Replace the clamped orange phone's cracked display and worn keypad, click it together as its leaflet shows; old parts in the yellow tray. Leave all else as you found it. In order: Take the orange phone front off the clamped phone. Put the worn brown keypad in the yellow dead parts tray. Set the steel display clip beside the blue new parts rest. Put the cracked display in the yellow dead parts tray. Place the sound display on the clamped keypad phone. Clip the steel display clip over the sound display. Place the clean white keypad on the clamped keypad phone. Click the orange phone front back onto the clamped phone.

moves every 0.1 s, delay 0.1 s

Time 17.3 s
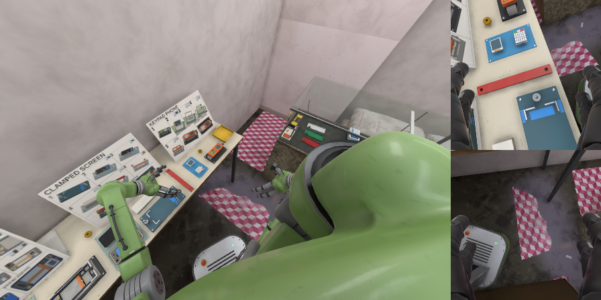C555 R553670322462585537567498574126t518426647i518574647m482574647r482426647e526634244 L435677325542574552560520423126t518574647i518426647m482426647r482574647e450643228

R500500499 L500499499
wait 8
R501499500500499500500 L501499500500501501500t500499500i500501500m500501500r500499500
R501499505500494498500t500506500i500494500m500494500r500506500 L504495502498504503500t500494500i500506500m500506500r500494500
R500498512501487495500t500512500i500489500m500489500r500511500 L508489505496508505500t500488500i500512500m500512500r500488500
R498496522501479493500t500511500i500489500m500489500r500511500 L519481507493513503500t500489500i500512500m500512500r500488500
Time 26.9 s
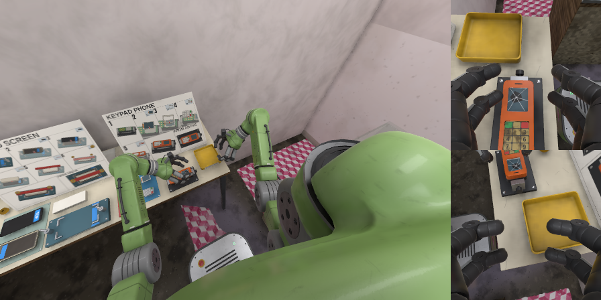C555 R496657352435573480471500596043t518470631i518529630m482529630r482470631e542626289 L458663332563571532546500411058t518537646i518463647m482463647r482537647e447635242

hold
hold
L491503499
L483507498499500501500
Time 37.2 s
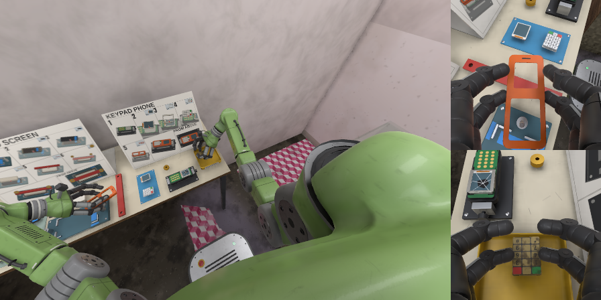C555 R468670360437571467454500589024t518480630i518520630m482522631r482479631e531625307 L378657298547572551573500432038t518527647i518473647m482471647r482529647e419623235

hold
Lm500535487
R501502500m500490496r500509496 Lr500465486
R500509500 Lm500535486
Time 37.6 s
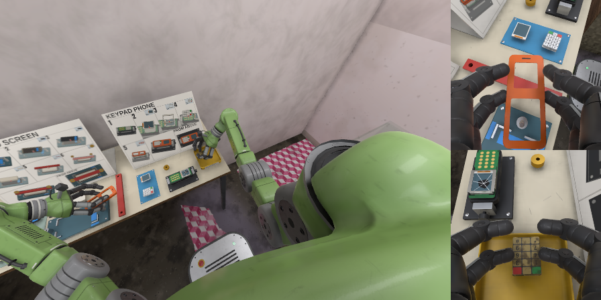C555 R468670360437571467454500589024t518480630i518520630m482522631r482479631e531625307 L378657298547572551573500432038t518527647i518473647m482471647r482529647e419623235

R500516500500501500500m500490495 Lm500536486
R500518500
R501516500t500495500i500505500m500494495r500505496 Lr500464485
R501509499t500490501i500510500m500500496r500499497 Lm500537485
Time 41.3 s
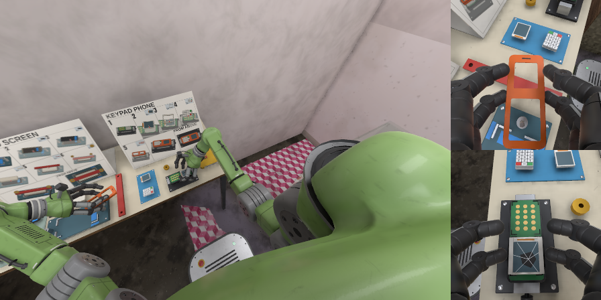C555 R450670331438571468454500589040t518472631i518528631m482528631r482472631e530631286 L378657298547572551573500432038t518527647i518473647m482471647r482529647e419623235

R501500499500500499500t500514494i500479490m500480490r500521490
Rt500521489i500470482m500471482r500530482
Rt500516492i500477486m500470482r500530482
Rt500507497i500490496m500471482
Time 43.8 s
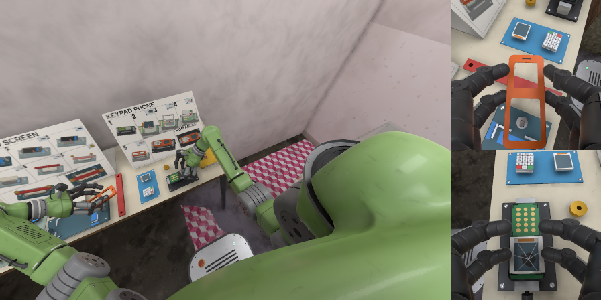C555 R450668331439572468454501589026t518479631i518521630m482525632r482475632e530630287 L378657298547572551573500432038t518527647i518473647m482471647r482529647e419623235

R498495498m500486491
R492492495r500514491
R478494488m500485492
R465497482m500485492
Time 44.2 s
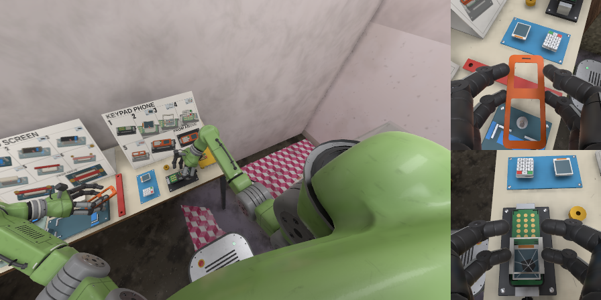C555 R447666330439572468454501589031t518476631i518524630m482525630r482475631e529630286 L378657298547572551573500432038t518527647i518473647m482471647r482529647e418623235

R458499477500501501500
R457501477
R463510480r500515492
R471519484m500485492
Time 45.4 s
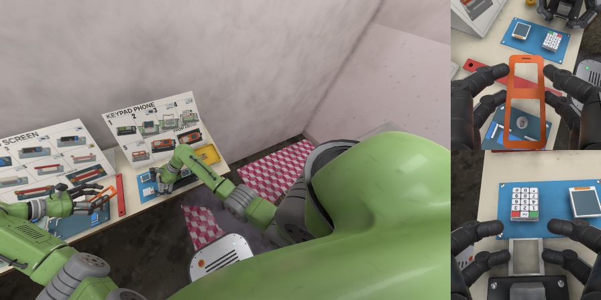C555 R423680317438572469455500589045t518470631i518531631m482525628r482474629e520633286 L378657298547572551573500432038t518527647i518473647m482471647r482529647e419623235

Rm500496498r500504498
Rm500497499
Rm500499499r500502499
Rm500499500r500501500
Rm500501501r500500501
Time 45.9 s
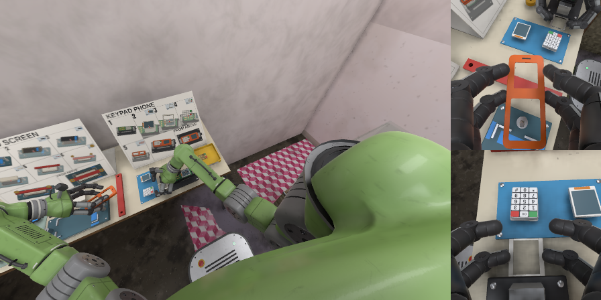C555 R423680317438572469455500589047t518469631i518532631m482526628r482474628e520633286 L378657298547572551573500432038t518527647i518473647m482471647r482529647e419623235

Rm500502501r500499501
Rm500504502r500497502
Rm500505502r500495502
hold
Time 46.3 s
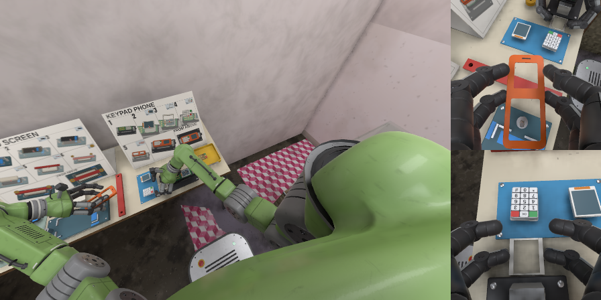C555 R423680317438572469455500589047t518469631i518532631m482529630r482472630e520633286 L378657298547572551573500432038t518527647i518473647m482471647r482529647e419623235

R501498499r500497501
R501492499
R502484500
R504478501
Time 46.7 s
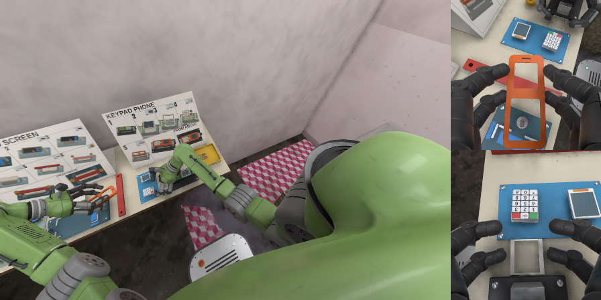C555 R423677317438572469455500589047t518469631i518532631m482531630r482469631e520632285 L378657298547572551573500432038t518527647i518473647m482471647r482529647e419623235

R507474502t500501500i500499500m500499500r500501500
R513473506i500496499m500496499r500504499
R521476510i500499500m500499500r500501500
R531484515499499500500
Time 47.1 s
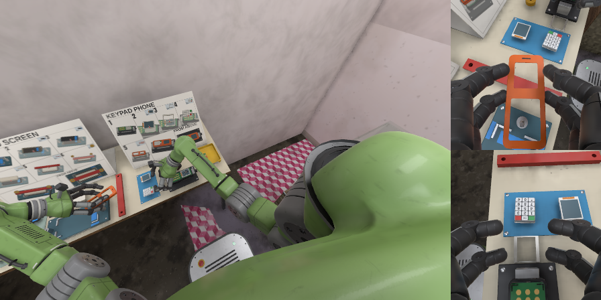C555 R428666320438572470456500590044t518470631i518530630m482529630r482471630e522629285 L378657298547572551573500432038t518527647i518473647m482471647r482529647e419623235

R540491519
R543496521r500499500
R541498520500498500500m500501500
R532500515
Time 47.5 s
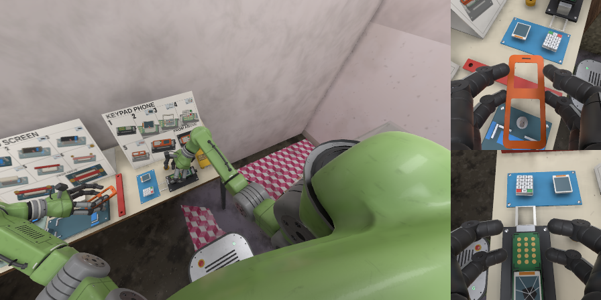C555 R445663329438572468454500589045t518470631i518530630m482530630r482470631e528629286 L378657298547572551573500432038t518527647i518473647m482471647r482529647e418623235

R521500510
R511500504
R504500501
hold
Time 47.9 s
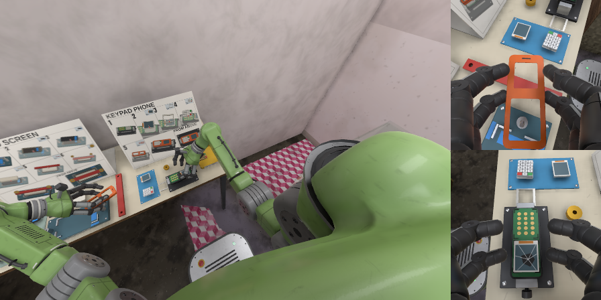C555 R450664331439572468454500589045t518470631i518530630m482530630r482470631e530628287 L378657298547572551573500432038t518527647i518473647m482471647r482529647e419623235

hold
R501506499
R501512499500501501500
R501513499
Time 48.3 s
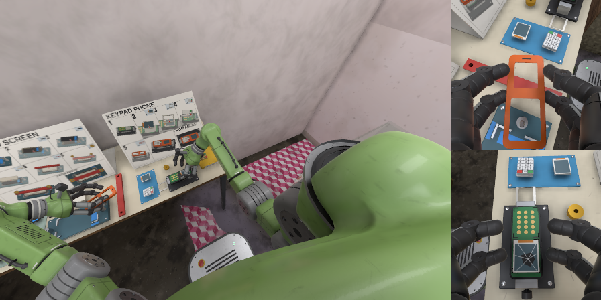C555 R450666331439572468454500589045t518470631i518530630m482530630r482470631e530628287 L378657298547572551573500432038t518527647i518473647m482471647r482529647e419623235

R502512499t500504500i500497500m500497500r500503500
R501507500t500506500i500495500m500495500r500505500
R501503499r500505500
Rt500503500i500495500m500495500r500505500
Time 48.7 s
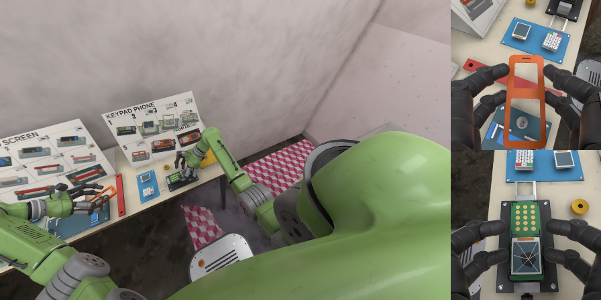C555 R450670331438572468454500589037t518474631i518527630m482527630r482473631e530630286 L378657298547572551573500432038t518527647i518473647m482471647r482529647e419623235

Rt500502500i500495500m500495500r500505500
R501499500t500502500
Rt500502500r500502500
Rt500500499i500497499m500497499r500503499
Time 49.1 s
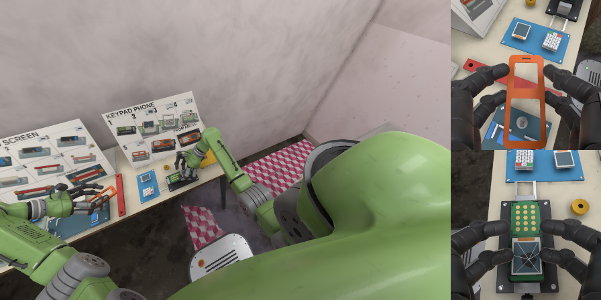C555 R450670331438572468454500589029t518477631i518522630m482523631r482477631e530630286 L378657298547572551573500432038t518527647i518473647m482471647r482529647e419623235

Rt500503497i500492496m500491496r500510496
Rt500507496i500486493m500485493r500516492
Ri500489495r500515493
Rt500498502i500507504m500499500r500501500
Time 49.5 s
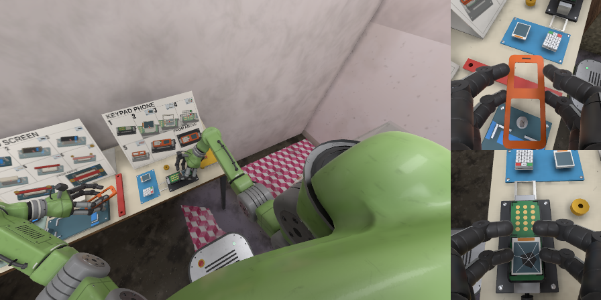C555 R450670331438572468454500589014t518482628i518512626m482523630r482478631e531630286 L378657298547572551573500432038t518527647i518473647m482471647r482529647e419623235

R501494500m500498500
R502488500
R504485502r500502499
R508485507
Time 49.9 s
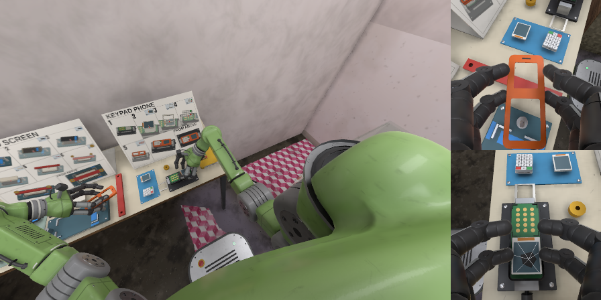C555 R451666332438572468455500589026t518478630i518521631m482523631r482477631e531629286 L378657298547572551573500432038t518527647i518473647m482471647r482529647e419623235

R517489518
R525495528m500497499
R531498534500499500500
R533500537r500503499
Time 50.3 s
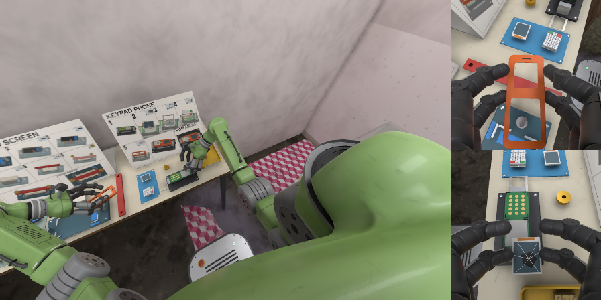C555 R460663343438571468454500589027t518478630i518521631m482523631r482477631e531626293 L378657298547572551573500432038t518527647i518473647m482471647r482529647e419623235

R533500537
R533502536
R531508534m500496499
R528515530
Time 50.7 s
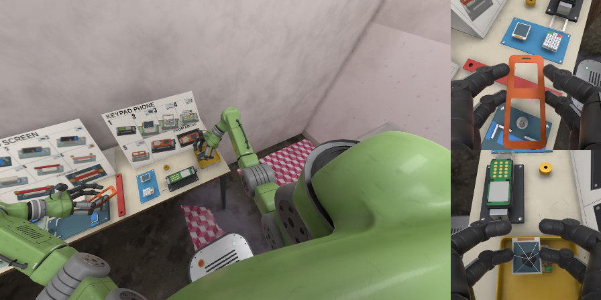C555 R472664357438571467454500589027t518478630i518521631m482523631r482477631e533623302 L378657298547572551573500432038t518527647i518473647m482471647r482529647e419623235

R520516522r500504499
R512513513m500496498
R506507505
Rr500505498
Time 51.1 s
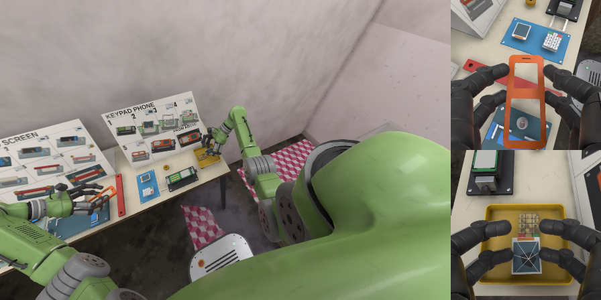C555 R479671366438571467453500589027t518478630i518521631m482522631r482477631e534621310 L378657298547572551573500432038t518527647i518473647m482471647r482529647e419623234

hold
hold
hold
Rm500495498
R501504500
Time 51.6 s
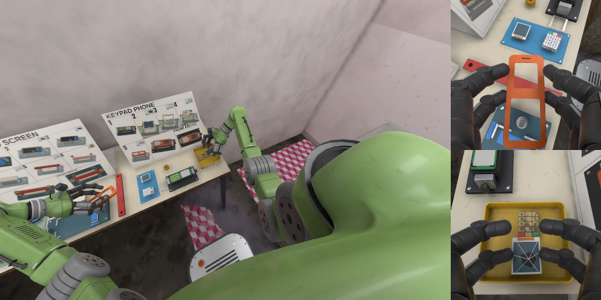C555 R479671366438572468454500589027t518478630i518521631m482522631r482477631e535622311 L378657298547572551573500432038t518527647i518473647m482471647r482529647e419623235

R501511500r500506497
R500515499m500495497
R500517499
R501514499t500494501i500506500m500501498r500500498
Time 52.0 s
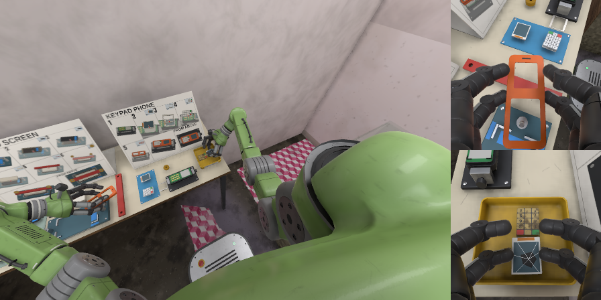C555 R479676366438572468454500589027t518478630i518521631m482523631r482478631e534623311 L378657298547572551573500432038t518527647i518473647m482471647r482529647e419623235

R501506499t500492501i500508500m500504498r500496498
R501501499m500505498r500495498
Rt500497500m500505500r500494500
Rm500504502r500496502
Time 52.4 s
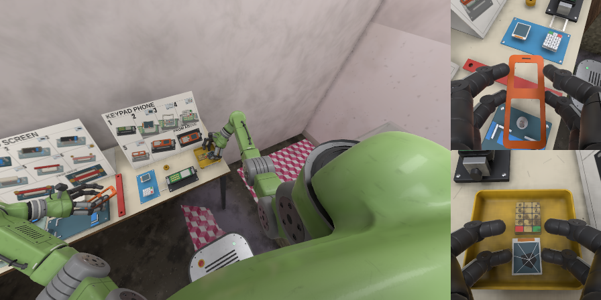C555 R479679366438572468454500589041t518471631i518528631m482525629r482475629e534624311 L378657298547572551573500432038t518527647i518473647m482471647r482529647e419623235

Rm500504502
hold
Rr500499500
R501493500m500502501
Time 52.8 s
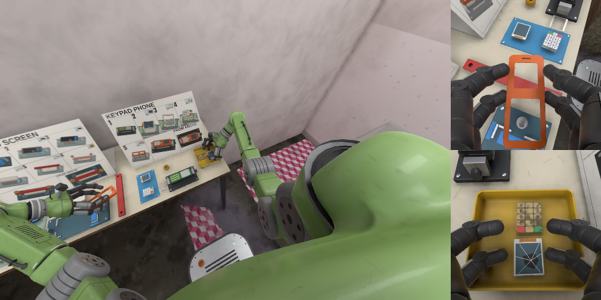C555 R479679366438572468454500589043t518470631i518529631m482529630r482471631e534624311 L378657298547572551573500432038t518527647i518473647m482471647r482529647e419623235

R500484499m500502501
R497476497t500499500i500501500m500501500r500499500
R492472495e497494497
R480474490499500501500e493497495
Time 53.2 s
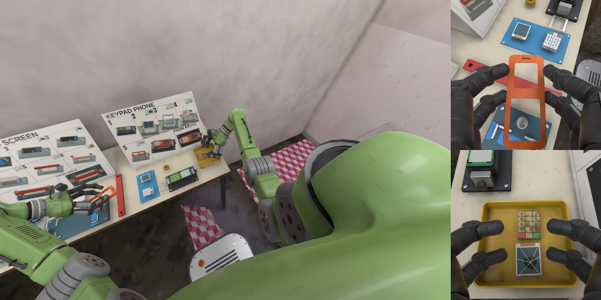C555 R478670365438572468454500589044t518470631i518530631m482531631r482470631e534622310 L378657298547572551573500432038t518527647i518473647m482471647r482529647e418623235

R467480483
R457488479499500502500
R452495477
R450498476499500502500
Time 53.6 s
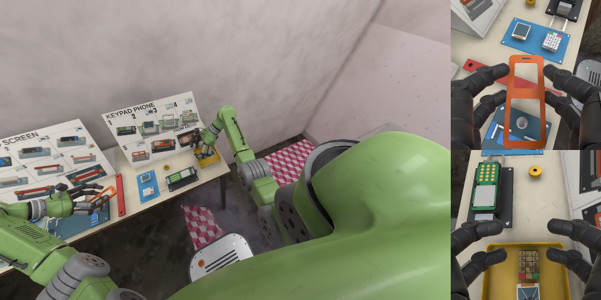C555 R463664358437571468454500589045t518469631i518530631m482531631r482470631e530622306 L378657298547572551573500432038t518527647i518473647m482471647r482529647e419623235

R450499476499500502500
R451500476499500502500
R451500476500500502500
R451499476500500503500
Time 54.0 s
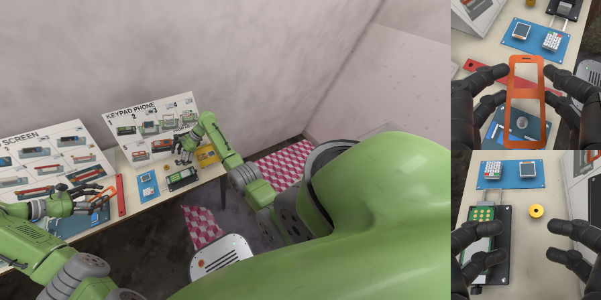C555 R438664346436569466454500589045t518469631i518530631m482531631r482470631e520623302 L378657298547572551573500432038t518527647i518473647m482471647r482529647e419623235

R451499476
R450499476499501502500
R450499476499501502500
R452503477
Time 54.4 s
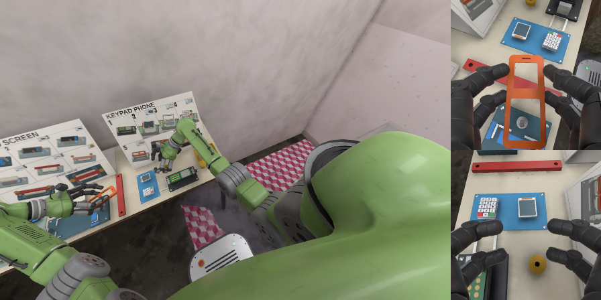C555 R419664337434567465454501589045t518469631i518530631m482531631r482470631e513622301 L378657298547572551573500432038t518527647i518473647m482471647r482529647e419623235

R455509478500501502500
R464513483
R477515489
R489510494
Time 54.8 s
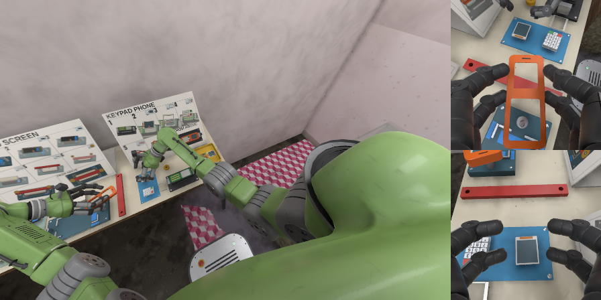C555 R401668328433566465454501589045t518469631i518530631m482531631r482470631e503620300 L379657298547572551573500432038t518527647i518473647m482471647r482529647e419623235

R497504498
hold
hold
hold
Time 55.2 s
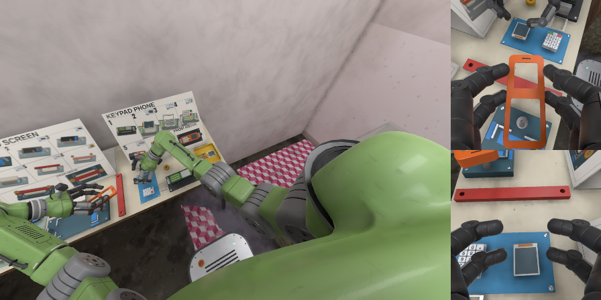C555 R399670327433566466454500589045t518469631i518530631m482531631r482470631e501620300 L379657298547572551573500432038t518527647i518473647m482471647r482529647e419623235

R502506499500498501500
R503512499500496501500
R503514500
R502512500t500504500i500497500m500497500r500503500
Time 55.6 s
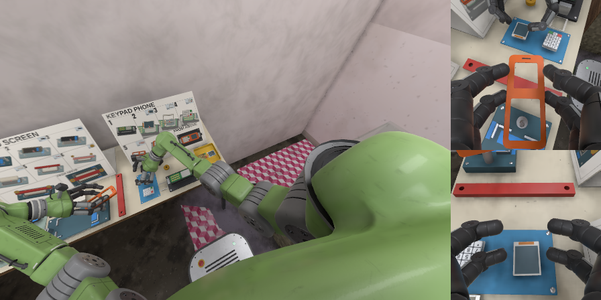C555 R399674327434565463451500587045t518469631i518530631m482531631r482470631e500620301 L379657298547572551573500432038t518527647i518473647m482471647r482529647e419623235

R502507500t500506500i500495500m500495500r500505500
R502502499i500495500m500495500r500505500
Rt500504500i500495500m500495500r500505500
Ri500495500m500495500r500505500
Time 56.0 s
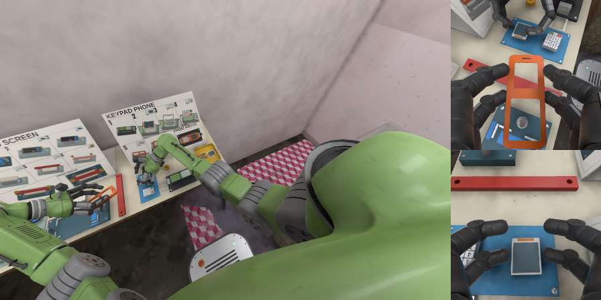C555 R400677327434565463451500587034t518475631i518525631m482526631r482475631e500621301 L379657298547572551573500432038t518527647i518473647m482471647r482529647e419623235

Rm500496500
Rt500502500
Rt500500499i500497499m500497499r500503499
Rt500504497i500491496m500491496r500509496
Rt500507496i500486493m500485493r500515493
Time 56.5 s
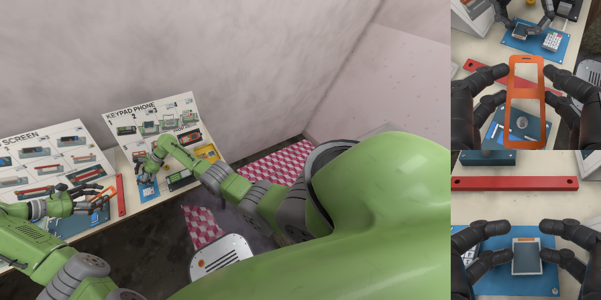C555 R400677327434565463451500587028t518477631i518521631m482523631r482478631e500621301 L379657298547572551573500432038t518527647i518473647m482471647r482529647e419623235

Rt500500501i500503501m500499500r500501500
Rt500498502m500498500
R501493500
R502486500
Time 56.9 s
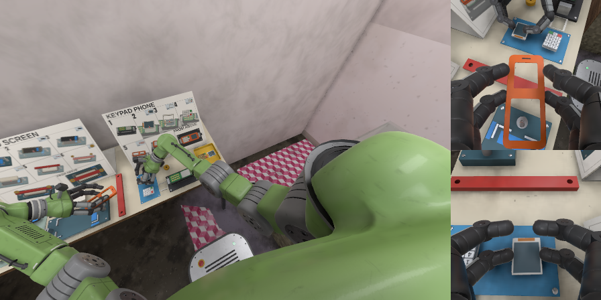C555 R400677327434565463451500587024t518479630i518519630m482523631r482478631e500620301 L379657298547572551573500432038t518527647i518473647m482471647r482529647e419623235

R503481500
R504481499m500497499r500502499
R508481499
R513482500
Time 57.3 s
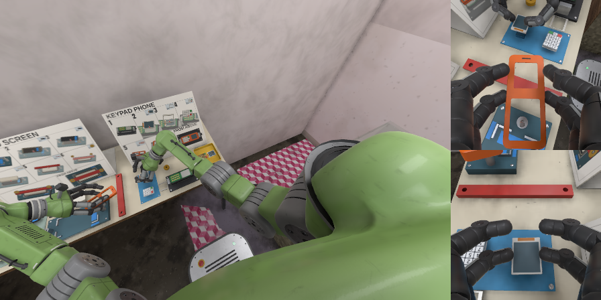C555 R401669327434565464452500587027t518479630i518521630m482523631r482477631e502620300 L379657298547572551573500432038t518527647i518473647m482471647r482529647e419623235

R526484502e517508495
R539486502m500497498r500503499e525514492
R549492502500501500500e531514489 Le499501501
R554497503
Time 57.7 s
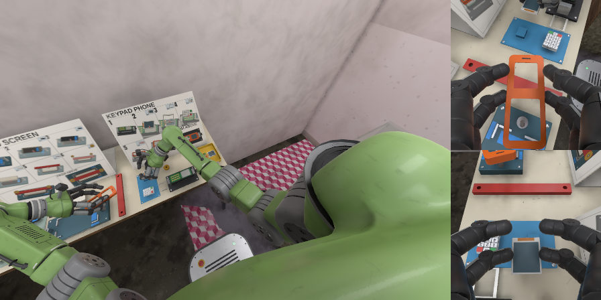C555 R413663328433565464452499588027t518479630i518522630m482522631r482477631e513625296 L379657298547572551573500432038t518527647i518473647m482471647r482529647e419624235

R555500502499500500500
R555501503499500500500m500496498r500504498
R554503503
R550505503499500500500m500496499
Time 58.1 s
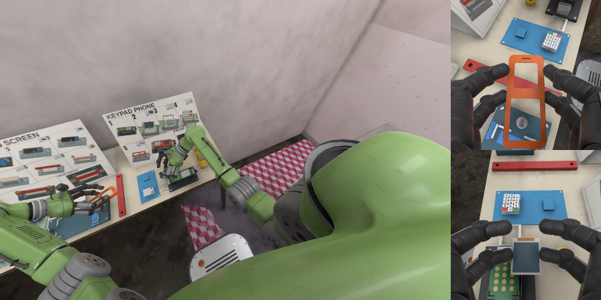C555 R436664330432565466454499589027t518479630i518522630m482522631r482477631e526630289 L378657298547572551573500432038t518527647i518473647m482471647r482529647e418624235

R538509502
R524511501r500505498
R512508500
Rm500495498
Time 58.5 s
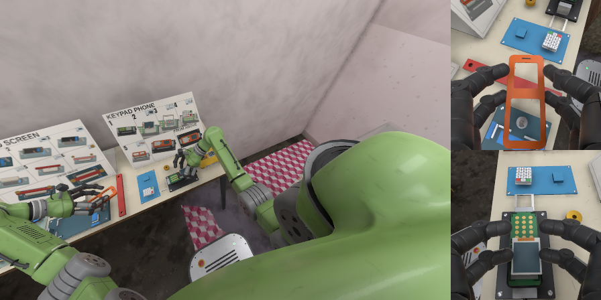C555 R450667331432565466454499589027t518479630i518522630m482523631r482477631e531631287 L378657298547572551573500432038t518527647i518473647m482471647r482529647e418624235

Rr500505498
hold
R502500499
R502502499m500494498r500506498
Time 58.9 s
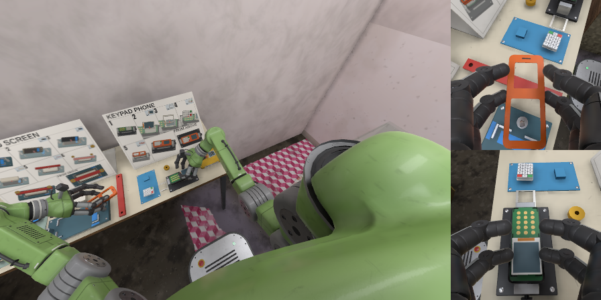C555 R451668331433565465454500589027t518479630i518522630m482523631r482477631e532631286 L378657298547572551573500432038t518527647i518473647m482471647r482529647e419624235

R501505499
R501506500
R501506500
Rm500494497r500506497
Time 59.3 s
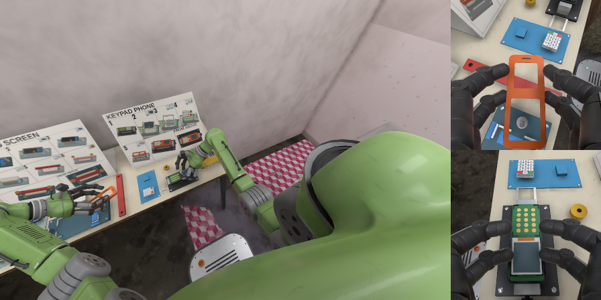C555 R451670331433565465454500589027t518479630i518522630m482523631r482477631e532632286 L378657298547572551573500432038t518527647i518473647m482471647r482529647e419624235

hold
Rm500493497r500507497
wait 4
Rt500496500i500504500m500496497r500504497
R501499499t500490500i500509500m500503498r500497498
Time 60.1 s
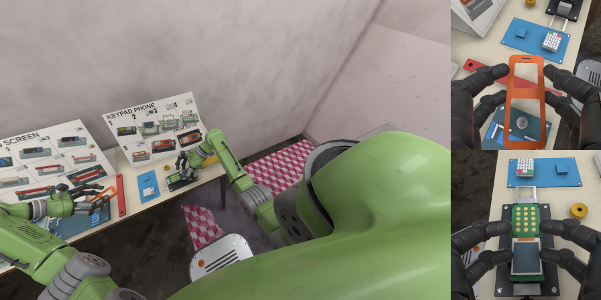C555 R451671331433565465454500589028t518478630i518522630m482523631r482477631e532632286 L378657298547572551573500432038t518527647i518473647m482471647r482529647e418624235

Rt500491501m500505498r500495498
Ri500506500m500506499r500494499
Rt500498500m500506501r500494501
hold
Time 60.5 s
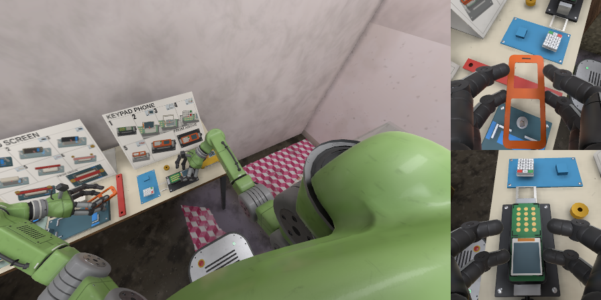C555 R451671331433565465454500589045t518469631i518531631m482528629r482472629e532632286 L378657298547572551573500432038t518527647i518473647m482471647r482529647e419624235

R501498500
R501492499m500501501r500498501
R498486498t500499501i500502501m500502502r500497502
R487486493501500499500m500502501r500498501
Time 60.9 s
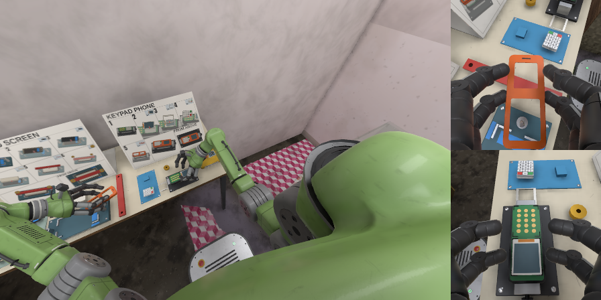C555 R451668331433565465454500589046t518469631i518531631m482530630r482469630e532632286 L378657298547572551573500432038t518527647i518473647m482471647r482529647e419624235

R475489487
R466494482501500498500
R461498479501500498500
R460500479501500498500
